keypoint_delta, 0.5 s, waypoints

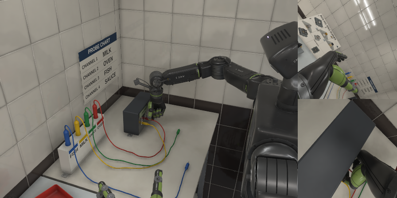R 13 754 1150, -22 82 -53, 30 57 77, 6, tips 17 32 107, 18 60 108, 7 45 63, -10 43 56, -22 41 51. L -34 419 414, -24 -13 96, 97 -11 22, 96, tips 15 12 123, 21 -106 124, 4 -106 125, -13 -107 122, -28 -104 102. Base. Camera 797, 0 48 88, 100 -1 0

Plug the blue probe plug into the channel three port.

R516474493494497498502507510t501494499i499508500m500499508r500498508l501498506 L501500501 B500500501
